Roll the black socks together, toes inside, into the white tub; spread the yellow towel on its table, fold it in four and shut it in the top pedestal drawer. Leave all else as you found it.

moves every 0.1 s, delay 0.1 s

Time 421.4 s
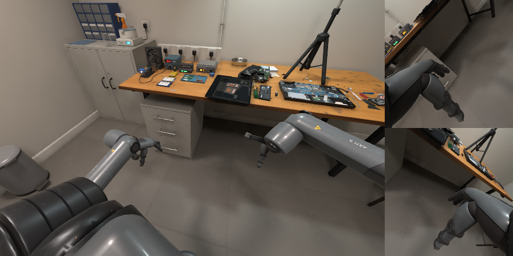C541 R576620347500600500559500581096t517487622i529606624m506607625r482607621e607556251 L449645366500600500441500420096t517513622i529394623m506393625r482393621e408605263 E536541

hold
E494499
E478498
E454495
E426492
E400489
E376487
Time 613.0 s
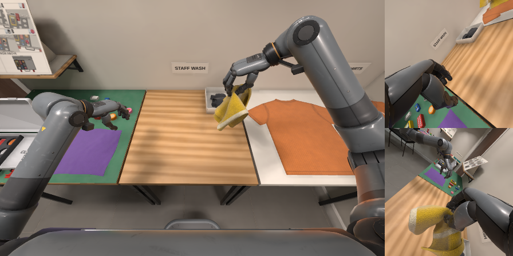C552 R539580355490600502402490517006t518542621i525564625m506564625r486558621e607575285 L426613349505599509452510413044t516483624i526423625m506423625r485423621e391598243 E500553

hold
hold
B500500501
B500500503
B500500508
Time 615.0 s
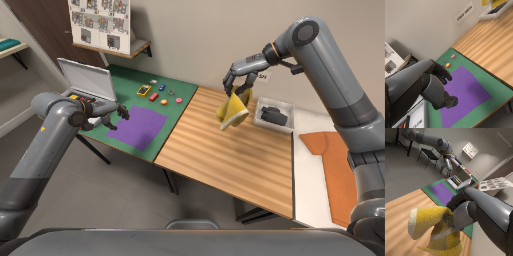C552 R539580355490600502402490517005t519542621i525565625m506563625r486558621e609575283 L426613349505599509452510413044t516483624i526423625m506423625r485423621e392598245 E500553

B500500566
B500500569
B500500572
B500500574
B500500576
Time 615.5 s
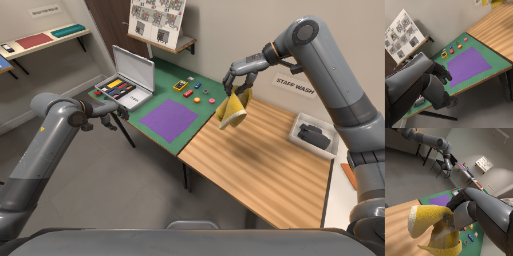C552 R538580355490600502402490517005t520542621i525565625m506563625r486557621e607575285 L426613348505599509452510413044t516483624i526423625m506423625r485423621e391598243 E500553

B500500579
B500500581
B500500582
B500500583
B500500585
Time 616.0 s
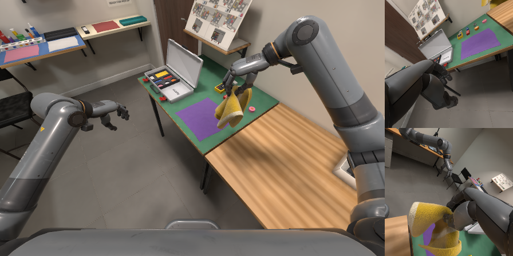C552 R538580355490600502402490517005t521542621i525565625m506563625r487557621e609575282 L426613348505599509452510413044t516483624i526423625m506423625r485423621e392598246 E500553

B500500586
B500500587
B500500587
B500500588
B500500588
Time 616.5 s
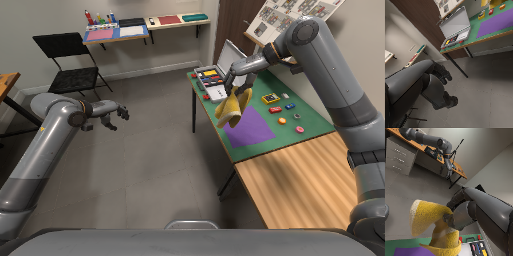C552 R538580355490600502402490517005t521542621i525565625m506562625r487557621e607575285 L426613348505599509452510413044t516483624i526423625m506423625r485423621e391598243 E500553

B500500588
Ri498478492 B500500588
B500500587
B500500587
Rr500499500 B500500586
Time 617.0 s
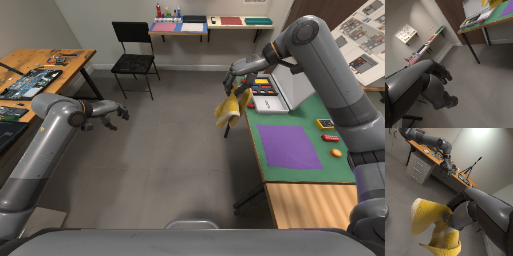C552 R538580355490600502402490517004t521542621i525565625m506562624r487557621e607575285 L426613348505599509452510413044t516483624i526423625m506423625r485423621e391598243 E500553

Rm500491496 B500500585
B500500584
B500500582
B500500581
B500500579
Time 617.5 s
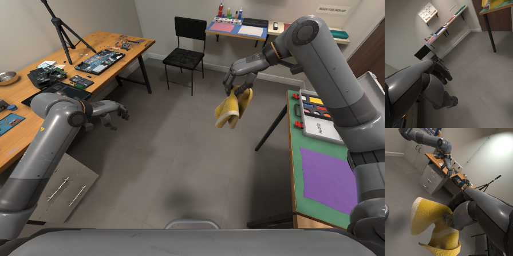C552 R538580355490600502402490517004t522543621i525565625m506561624r487556621e609575282 L426613348505599509452510413044t516483624i526423625m506423625r485423621e392598246 E500553

B500500577
B500500575
B500500572
Rt499524488 B500500570
B500500567
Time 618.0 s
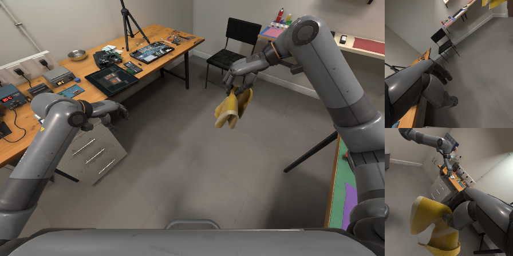C552 R538580355490600502402490517004t522543621i525565625m506561624r487556621e609575282 L426613348505599509452510413044t516483624i526423625m506423625r485423621e392598245 E500553

B500500564
Rm500491496 B500500561
B500500558
B500500555
B500500551
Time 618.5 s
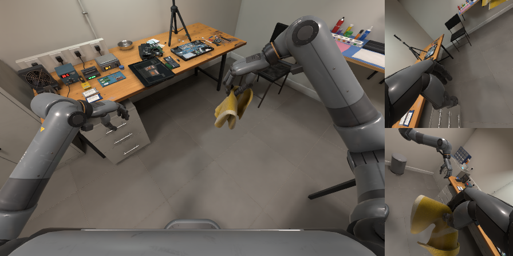C552 R538580355490600502402490517003t523543621i525565626m506561624r487556621e609575283 L426613348505599509452510413044t516483624i526423625m506423625r485423621e392598245 E500553

Ri498477491 B500500548
L501499500 B500500544
R501500500 B500500541
B500500537
B500500533
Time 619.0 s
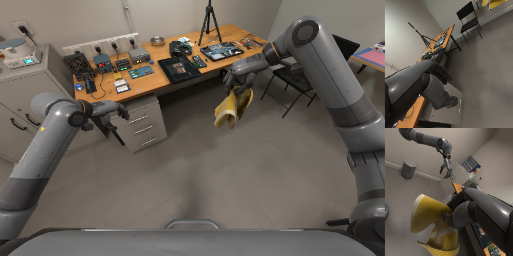C552 R539580355490600502402490517003t523543621i525565626m506560624r487556621e607575285 L426613348505599509452510413044t516483624i526423625m506423625r485423621e391598243 E500553

B500500529
B500500525
R501500499 L501500500 B500500521
B500500517
L501500501 B500500513
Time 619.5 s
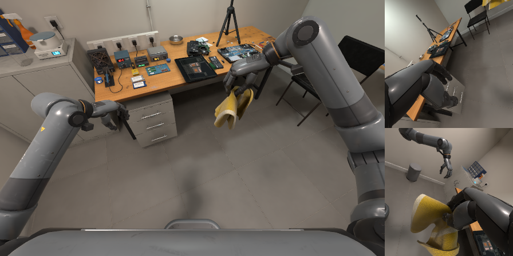C552 R539580355490600502402490517003t523543621i525565626m506560624r487556621e608575285 L426613349505599509452510413044t516483624i526423625m506423625r485423621e391598243 E500553

R501499500 B500500509
B500500504
B503500503
B510500506
B521500513
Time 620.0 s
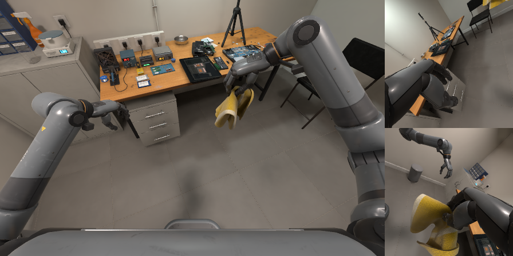C552 R539580355490599503402490517003t523543621i525565626m506560624r487556621e607575286 L426613349505599509452510413044t516483624i526423625m506423625r485423621e391598244 E500553

B533501521
R498502505 L499503503 B544501529
B552502533
L499501502 B558502536
B562502538
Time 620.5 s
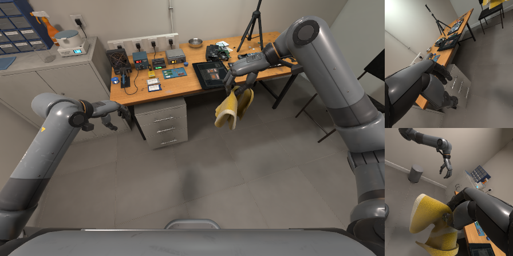C552 R539580355490599502402490517003t523543621i525565626m506560624r487556621e607575285 L426613349505599509452510413044t516483624i526423625m506423625r485423621e391598243 E500553

B564502539
L499500500 B565503541
R499500500 B564503541
B560502537
B554502531
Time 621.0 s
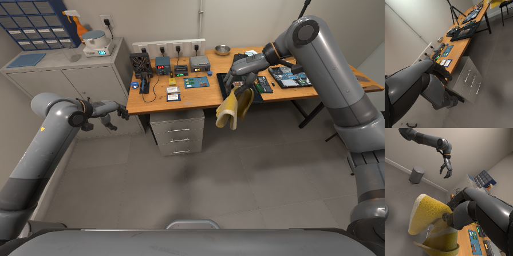C552 R539580355490600502402490517003t523543621i525565626m506560624r487556621e608575280 L426613348505600509452510413044t516483624i526423625m506423625r485423621e391598240 E500553

B547501528
B538501523
R501499497 B527501517
L501499498 B516501511
hold
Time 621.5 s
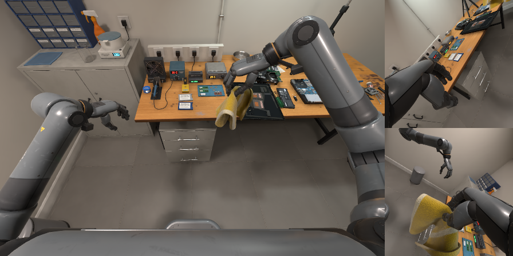C552 R539581355490600502402490517003t523543621i525565626m506560624r487556621e608575283 L426613348505600508452510413044t516483624i526423625m506423625r485423621e391598241 E500553

hold
hold
hold
hold
hold
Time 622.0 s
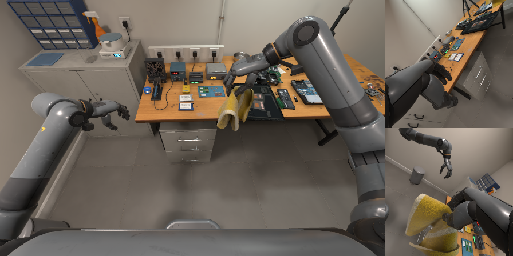C552 R539580355490599502402490517003t523543621i525565626m506560624r487556621e607575285 L426613349505599509452510413044t516483624i526423625m506423625r485423621e391598243 E500553

hold
hold
hold
hold
B500500500
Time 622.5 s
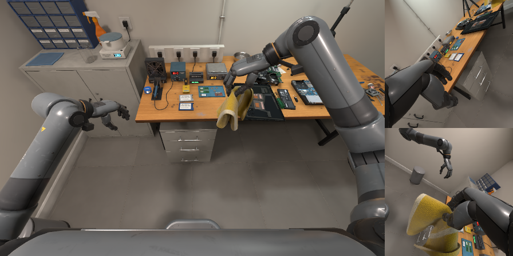C552 R539580355490600502402490517003t523543621i525565626m506560624r487556621e607575285 L426613349505599509452510413044t516483624i526423625m506423625r485423621e391598243 E500553

hold
hold
hold
hold
hold
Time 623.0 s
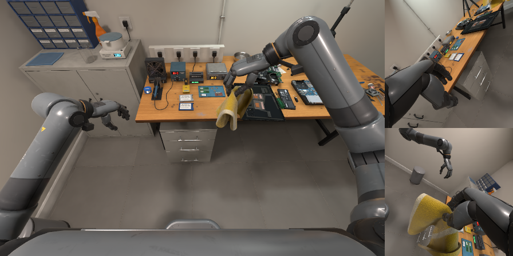C552 R539580355490600502402490517003t523543621i525565626m506560624r487556621e607575285 L426613349505599509452510413044t516483624i526423625m506423625r485423621e391598243 E500553

hold
hold
hold
hold
hold
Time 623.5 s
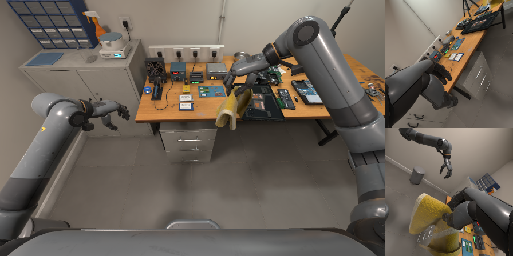C552 R539580355490600502402490517003t523543621i525565626m506560624r487556621e607575285 L426613349505599509452510413044t516483624i526423625m506423625r485423621e391598243 E500553

hold
hold
hold
hold
hold
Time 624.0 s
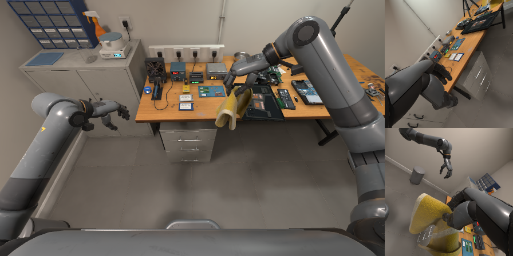C552 R539580355490600502402490517003t523543621i525565626m506560624r487556621e607575285 L426613349505599509452510413044t516483624i526423625m506423625r485423621e391598243 E500553

hold
hold
hold
hold
hold
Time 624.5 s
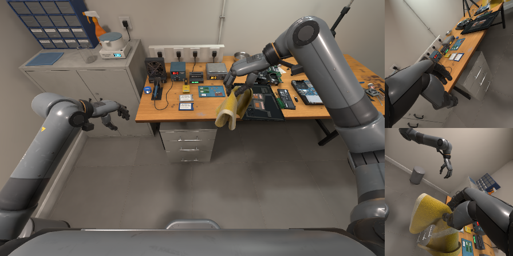C552 R539580355490600502402490517003t523543621i525565626m506560624r487556621e607575285 L426613349505599509452510413044t516483624i526423625m506423625r485423621e391598243 E500553

hold
hold
hold
hold
hold
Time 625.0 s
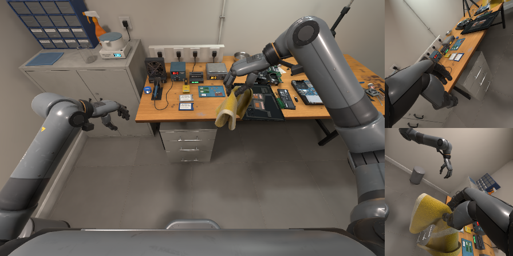C552 R539580355490600502402490517003t523543621i525565626m506560624r487556621e607575285 L426613349505599509452510413044t516483624i526423625m506423625r485423621e391598243 E500553

hold
hold
hold
hold
hold
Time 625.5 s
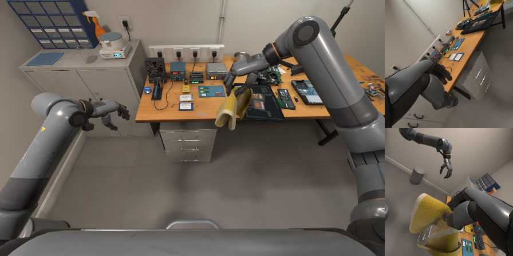C552 R539580355490600502402490517003t523543621i525565626m506560624r487556621e607575285 L426613349505599509452510413044t516483624i526423625m506423625r485423621e391598243 E500553

hold
R500502500 L500502500
R500506500e500506500 L500506500e500506500
R500509500e500510500 L500510500e500511500
R500512500e500513501 L500512500e500514500
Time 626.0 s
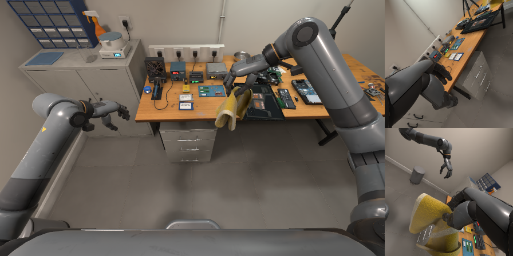C552 R539581355490600502402490517003t523543621i525565626m506560624r487556621e607575285 L426613349505599509452510413044t516483624i526423625m506423625r485423621e391598243 E500553

R500515500e500516500 L500514500e500516500
R500519499e500519500 L500519500e500519500
R500521500e500521500 L500522500e500520499
R500524500e500522499 L500524500e500521498
R500524500e500522499 L500524500e501521498
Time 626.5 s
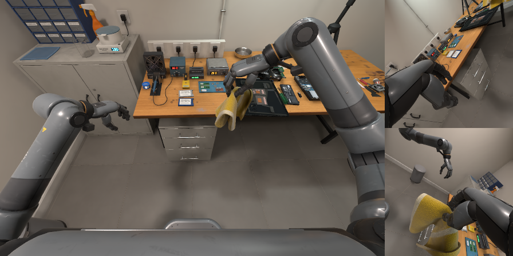C552 R539581355490600502402490517003t523543621i525565626m506560624r487556621e607574285 L426614349505599509452510413044t516483624i526423625m506423625r485423621e391597243 E500553

R500521500e500520500 L500522499e501520499
R500518500e500519500 L500519499e500519500
R500518500e500519500 L500519500e500519500
R500518500e500519500 L500518500e500519501
R500519500e500519500 L500519500e500519500
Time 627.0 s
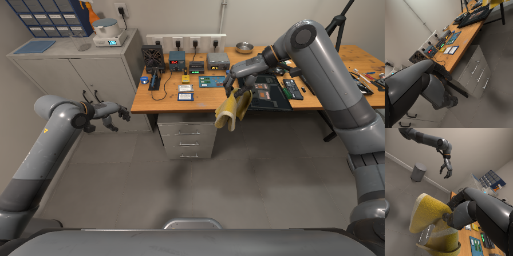C552 R539582355490599502402490517003t523543621i525565626m506560624r487556621e607575284 L426615349505599509452510413044t516483624i526423625m506423625r485423621e392598242 E500553

R500519499e500519500 L500518500e499519500
R500520499e500520500 L500520500e500520500
R500519500e500520500 L500519500e500520500
R500518500e500519501 L500519500e500520500
R500520500e500520500 L500520500e500520500
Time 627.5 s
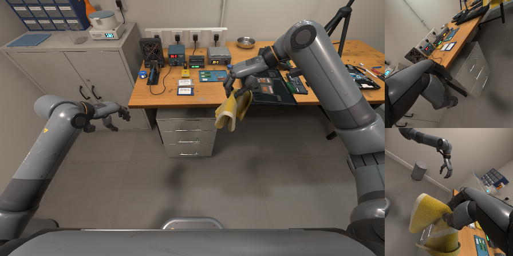C552 R539582355490599502402490517003t523543621i525565626m506560624r487556621e607575284 L426615349505599509452510413044t516483624i526423625m506423625r485423621e392598242 E500553

R500520500e500520500 L500520500e500520500
R500519500e500520500 L500520499e500520500
R500519500e500520500 L500519499e500520500
R500519500e500520500 L500519500e500520500
R500519500e500519500 L500519500e500519501
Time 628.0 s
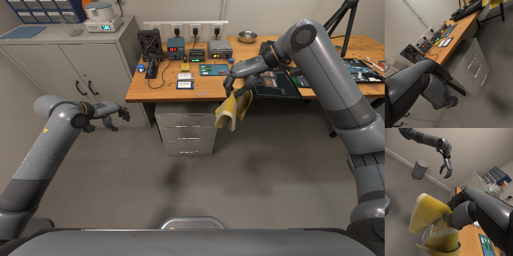C552 R539582355490599502402490517003t523543621i525565626m506560624r487556621e607576284 L426615349505599509452510413044t516483624i526423625m506423625r485423621e392599242 E500553

R500519500e500519500 L500519500e500519500
R500519500e500519500 L500519500e500519500
R500518499e500519500 L500519500e500519500
R500518499e500519500 L500519500e500519500
R500518500e500519500 L500518500e500519500
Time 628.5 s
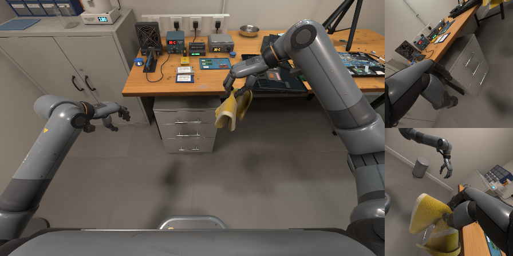C552 R539582355490600502402490517003t523543621i525565626m506560624r487556621e607576284 L426615349505599509452510413044t516483624i526423625m506423625r485423621e392599242 E500553

R500518500e500519500 L500518500e499519500
R500520500e500520500 L501519500e500520500
R500521500e500520500 L500521500e500520500
R500521500e500520500 L500521500e500520500
R500520500e500520500 L500520499e500520500
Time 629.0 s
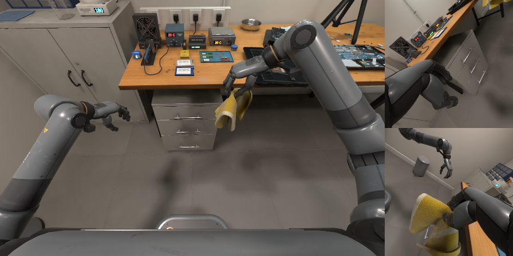C552 R539582355490600502402490517003t523543621i525565626m506560624r487556621e608576284 L426615349505599509452510413044t516483624i526423625m506423625r485423621e392599242 E500553

R500519500e500520500 L500519499e500520500
R500518500e500520501 L500519500e500520500
R500518500e500520500 L500519500e500520501
R500520500e500520500 L500520500e500520500
R500521499e500520500 L500520500e500520500
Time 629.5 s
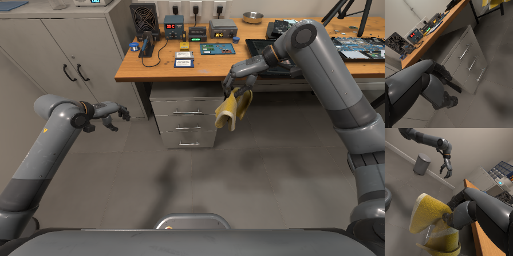C552 R539582355490599502402490517003t523543621i525565626m506560624r487556621e607575284 L426615349505599509452510413044t516483624i526423625m506423625r485423621e392597242 E500553

R500519499e500520500 L500520500e500520500
R500519500e500520500 L500519500e500520500
R500518500e500519501 L500518500e499519501
R500516500e500518502 L500515500e499519502
R500511500e500515502 L500512500e499517502
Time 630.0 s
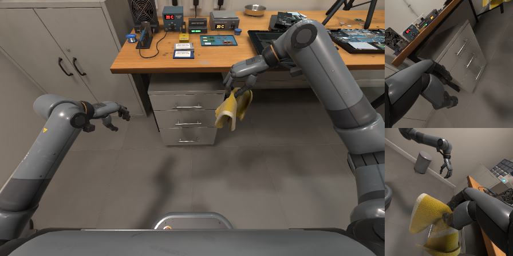C552 R539582355490600502402490517003t523543621i525565626m506560624r487556621e608575284 L426614349505599509452510413044t516483624i526423625m506423625r485423621e391597243 E500553

R500508500e500510501 L500509500e500511501
R500505500e500505500 L500505500e500505500
Re500502500
hold
hold
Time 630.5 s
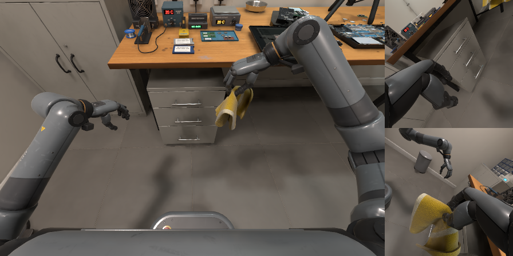C552 R539580355490600502402490517003t523543621i525565626m506560624r487556621e607575285 L426613349505599509452510413044t516483624i526423625m506423625r485423621e391598243 E500553

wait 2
R499496499 L516503505506497499500
R499492499 L532505511512493497500t501499500i500501500m500501500
R499489500 L539505514514492497500
R499489500 L540505515515492497500i500501500r500501500
R498490500 L540506515515492496500t500499500i500501500
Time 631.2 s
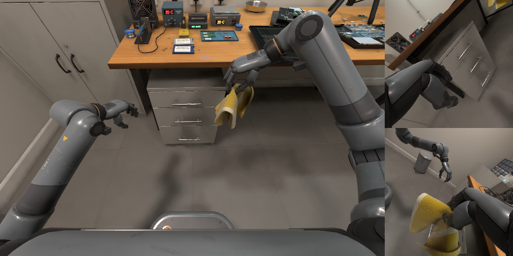C552 R538577355490600502402490517003t523543621i525565626m506560624r487556621e607574286 L437614353507597523460523412043t517483624i526424625m506424625r485423621e398604242 E500553

R498490500 L540506514515492496500
R498490500 L540506514515492497500i500501500m500501500r500501500e552526493
R498490499 L540506514515492497500r500501500
R499490499 L540506514515492497500t500495500i500502500m500502500
R499489500 L540506515515492497500t500498500i500501500m500501500r500501500e553511493
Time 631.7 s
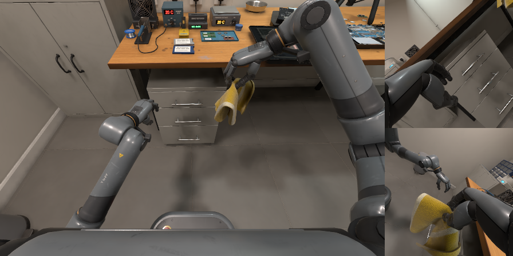C552 R537572355490600502402490517003t523543621i525565626m506560624r487556621e607571288 L460617362508586550476550417041t517482624i526425625m506425625r485425621e423618239 E500553

R498489500 L540506515516492497500t500496500i500502500m500502500e548506495
R498490500 L537506513515492497500t500501500i500501500m500500499e546502496
L524504508509496499500i500500501m500499500e519501501
R500498499500500500500 L509502503503499500500i500499500m500499500e485500508
Le467499511
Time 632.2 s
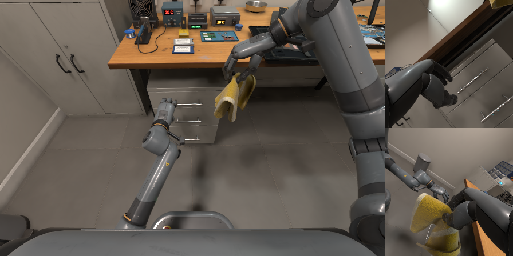C552 R537567355490599502402490517003t523543621i525565626m506560624r487556621e606569290 L479619370505571570489570429037t517480624i526427625m506426624r485425621e446621238 E500553

Le463496513
R500500500 L498499500e462494515
L499499500e463492517
R499499500 L503500502502499500500t500498500i500501500r500501500e473493517
R499495500 L518503507507496498500t500499500m500501500e502499515
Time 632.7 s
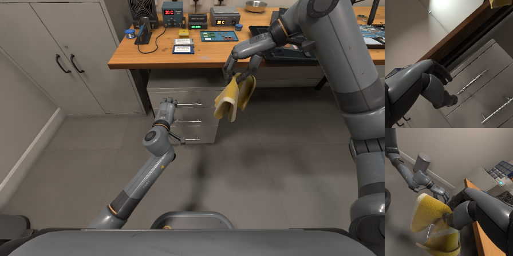C552 R537567355490600502402490517003t523543621i525565626m506560624r487556621e606569290 L479619370504571570490570430038t517480624i526426625m506426624r485425621e427619245 E500553

R499491500 L533506513512494497500m500501500e525504517
R499490500 L540506515514493497500e527502525
R499491500 L537505513513494497500e516496532
R499494500 L521502507508496498500e506496523
Le501498508
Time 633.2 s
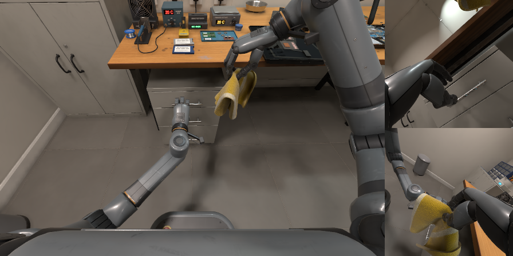C552 R536563355490600502402490517003t523543621i525565626m506560624r487556621e605567292 L494621376499556583500583444036t517479624i526427625m506426624r485426621e434619258 E500553

hold
hold
L500500500
hold
R499500500
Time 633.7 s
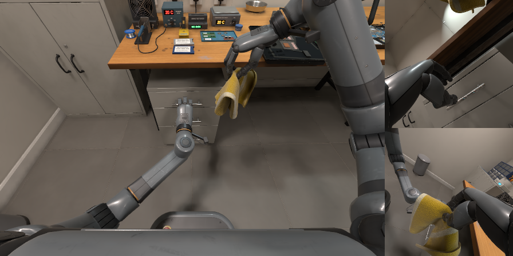C552 R536562355490600502402490517003t523543621i525565626m506560624r487556621e605567292 L496621377498554584501584446036t517479624i526427625m506426624r485426621e434618260 E500553

L501499499
hold
hold
hold
hold
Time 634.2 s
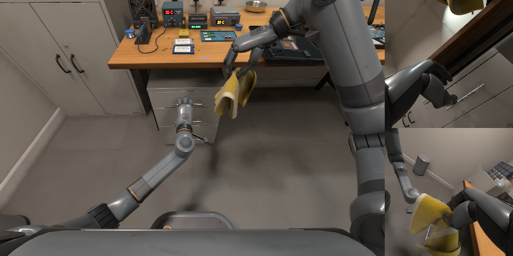C552 R536562355490600502402490517003t523543621i525565626m506560624r487556621e605567292 L496621376498554584501584446036t517479624i526427625m506426624r485426621e434618260 E500553

hold
hold
hold
hold
L500501502
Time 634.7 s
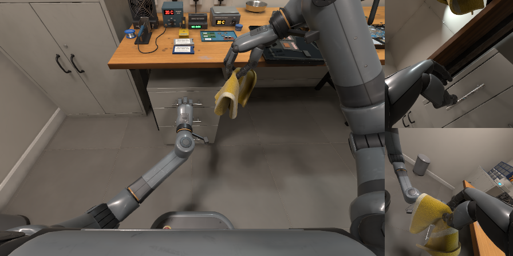C552 R536562355490600502402490517003t523543621i525565626m506560624r487556621e605567292 L496621376498554584501584446036t517479624i526427625m506426624r485426621e434618260 E500553

L500507510
L500513519
L501517524
L501518525
L501518525
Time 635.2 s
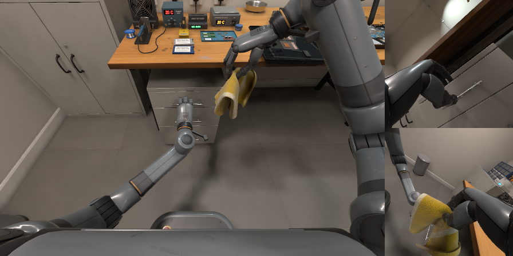C552 R536562355490600502402490517003t523543621i525565626m506560624r487556621e605567292 L496626384498554584501584446036t517479624i526427625m506426624r485426621e436616266 E500553

L501517524
L501514520
L500510516
L499508514
L499508512
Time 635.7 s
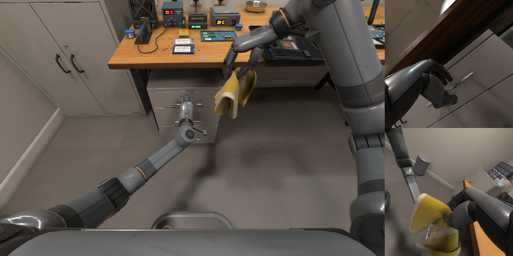C552 R536562355490600502402490517003t523543621i525565626m506560624r487556621e605567292 L497635396498554584501584446036t517479624i526427625m506426624r485426621e441611279 E500553

L500505507
hold
hold
Lt500497500i500503500m500503500r500502500
Lt500496499i500502500m500501500r500503500
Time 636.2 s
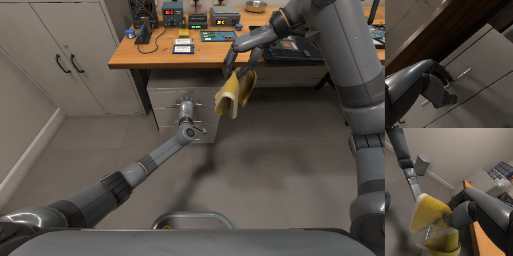C552 R536562355490600502402490517003t523543621i525565626m506560624r487556621e605567292 L497637399498554584501584446036t517479624i526427625m506427624r485426621e442610280 E500553

Lt501488498i500506499m500503500r500503500
Lt500498500i500501500m500501500
Lt500492498i500505499m500503499r500504500
Lt499503501i500500501m500502500r500502500
Lt500498500i500501500m500501500r500503500
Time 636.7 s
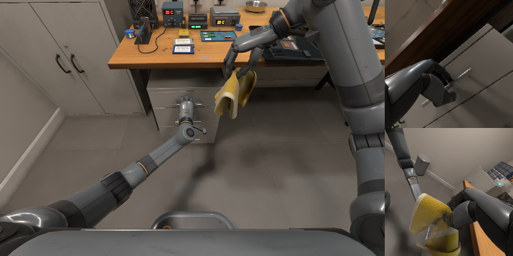C552 R536562355490600502402490517003t523543621i525565626m506560624r487556621e605567292 L497637399498554584501584446022t517470622i525433624m506431624r485432621e442610280 E500553

Lt501490498i500506499m500503500
Lt500499500i500504500m500504500r500504500
Lt500501501m500504500
Lt500502501i500499500m500500501
Lt501492498i500504498m500502499
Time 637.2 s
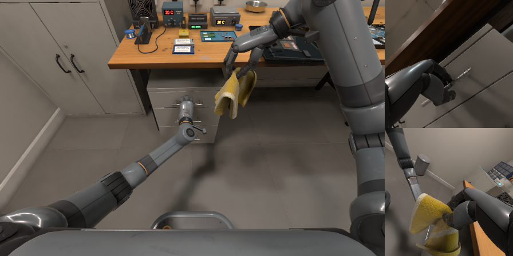C552 R536562355490600502402490517003t523543621i525565626m506560624r487556621e605567292 L497637399498554584501584446018t517470623i525436624m506434624r486435621e442610280 E500553

Lt500498500i500503500m500504500r500503500
Lt500498500i500501501m500501500
Lt501491497i500505499m500503499
Lt499502501i500501500m500502500
Lt500495499i500504499m500503500
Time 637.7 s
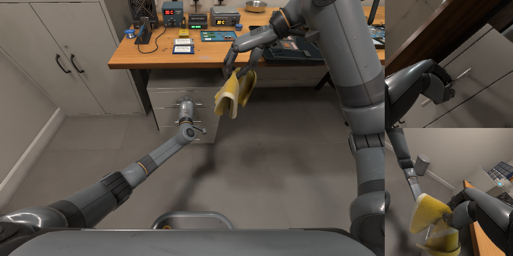C552 R536562355490600502402490517003t523543621i525565626m506560624r487556621e605567292 L497637399498554584501584446006t518462621i525441623m506438624r486438621e442610280 E500553

Lt501488496i499507498m500504499r500504500
Lt502483494i499509497m500505498r500503500
Lt503479491i499511496m500506498r500505500
Li499510496m500505498
R500499499500500500500 Lt503480490i499512495m500505498r500504500
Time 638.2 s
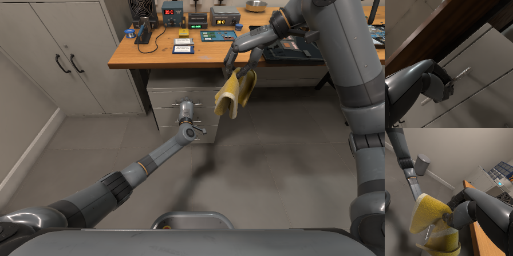C552 R536563355490600502402490517003t523543621i525565626m506560624r487556621e605567292 L497637399498554584501584446000t518457621i524445623m506444622r486442621e442610280 E500553

Lt503479490i499513495r500505498
Lt503478489i499514494m500504499
Lr500505498
Lt504477488m500504499r500503499
hold
Lr500503499
Li499514495
L500497497r500504499
L500497490t504476489i499514494
L501497481t504476488i499515493m500504498r500504498
